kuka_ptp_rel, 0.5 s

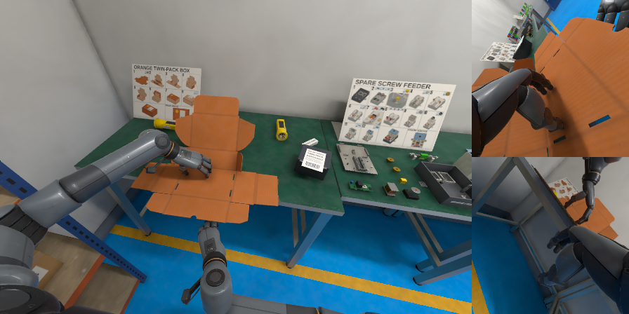R joints 19 16 -87 98 -42 -69 72, 369 139 714, 44 0 -90, 78 50 39, 60, tips 17 9 124, 27 85 125, 6 85 124, -16 85 121. L joints 27 62 -30 101 93 -60 -64, 576 246 820, 26 0 -97, -10 99 -3, 69, tips 16 -4 124, 27 -89 124, 6 -90 125, -16 -90 121. Torso joints 594. Base. Head 9 43. Camera 128 12 1355, 72 12 -68, 16 -99 0

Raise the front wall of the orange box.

R: PTP_REL {A1 0.52, A2 0.30, A3 0.77, A4 9.41, A5 3.63, A6 -6.57, A7 -6.77}
R: GRIP(60.0)
L: PTP_REL {A1 -0.02, A2 -0.04, A3 -0.01, A4 -0.11, A5 0.01, A6 0.01, A7 -0.12}
L: GRIP(70.2)
